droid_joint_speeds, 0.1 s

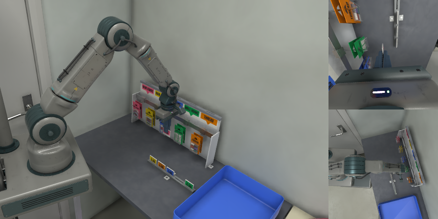R joints -3 36 1 105 0 36 77, 578 41 192, 6 2 -100, -95 -30 -6, 3. Torso joints 609. Base. Camera -15 -847 906, 47 73 -50, 86 -50 8

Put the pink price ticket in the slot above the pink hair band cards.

[-0.43, -0.12, 0.00, -0.20, -0.01, 0.22, 0.44, 1.00, 0.014, 0.000, 0.000, 0.00]
